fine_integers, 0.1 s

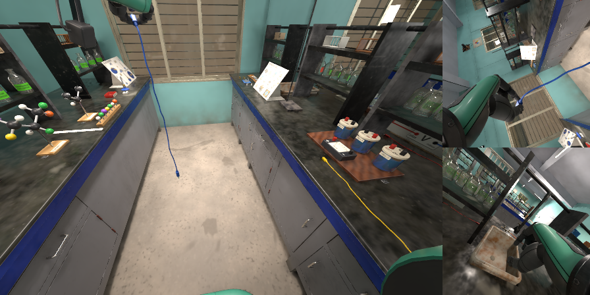R 41 -735 288, 0 -52 -85, -1 -85 52, 16, tips 15 25 125, 15 68 126, 7 44 74, -10 41 66, -22 40 59. L 586 128 572, 88 32 -34, -34 94 0, 1, tips 15 -35 124, 16 -58 125, 7 -45 64, -10 -42 57, -22 -42 52. Base. Head -8 38. Camera 96 -12 559, 77 -11 -63, -14 -99 0
4112,-73538,28767,25889,-66,43,1611,1513,2492,12455,1510,6847,12566,667,4360,7411,-1025,4063,6581,-2182,3958,5938,58558,12800,57184,-3314,18995,2316,141,1529,-3492,12395,1590,-5757,12538,680,-4509,6386,-995,-4224,5726,-2183,-4162,5179,0,0,0,-1391,6622

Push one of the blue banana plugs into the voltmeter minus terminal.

4132,-73538,28765,25889,-65,41,1671,1528,2466,12458,1493,6843,12566,662,4367,7428,-1030,4048,6590,-2140,3964,5879,58593,12799,57170,-3314,18999,2317,0,1612,-4217,12199,1696,-5082,12321,663,-4512,6329,-1004,-4221,5718,-2125,-4126,5134,151,0,0,-1384,6620
